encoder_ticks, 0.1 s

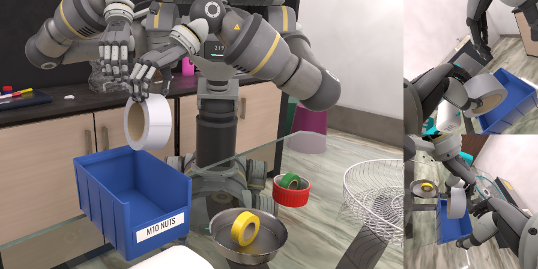R joints 101 62 -40 135 -106 99 -117, 565 -198 299, -2 10 -99, 100 4 -1, 64, tips 13 1 104, 18 77 105, 3 78 105, -10 78 102, -24 80 90. L joints 102 11 -56 103 56 -80 26, 644 -134 268, 8 -15 -99, -60 78 -17, 43, tips 13 -12 105, 17 -67 105, 4 -67 105, -11 -67 102, -23 -63 92. Torso joints 135. Camera 1305 8 432, -94 -5 -34, -6 100 3
3196,2748,1589,3588,847,3178,716,64,13,1,104,18,77,105,3,78,105,-10,78,102,-24,80,90,3212,2173,1408,3218,2690,1141,2344,43,13,-12,105,17,-67,105,4,-67,105,-11,-67,102,-23,-63,92,135

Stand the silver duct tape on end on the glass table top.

3170,2711,1601,3556,861,3112,733,54,13,6,104,18,75,105,3,76,105,-10,72,102,-23,73,92,3143,2267,1460,3338,2715,1207,2302,28,14,-41,97,17,-51,102,4,-58,103,-10,-62,101,-23,-63,92,135
